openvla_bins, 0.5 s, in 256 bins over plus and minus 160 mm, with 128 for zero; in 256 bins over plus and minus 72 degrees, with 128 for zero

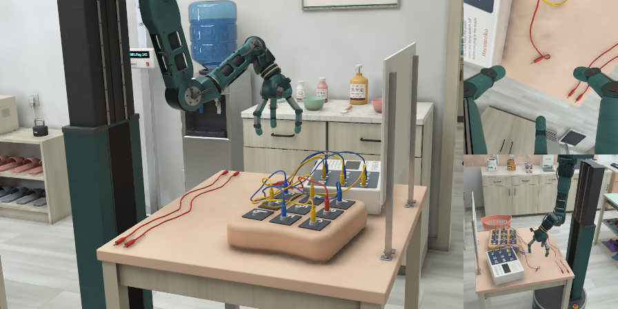R 135 -81 1842, 3 97 24, -90 -8 43, 111, tips 0 -66 152, 54 31 153, -55 32 153. Base. Camera 552, -4 -97 -24

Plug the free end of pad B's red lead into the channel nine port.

128 128 128 128 128 128 129 128 138 128 116 121 128 139 121 128 128 128 128
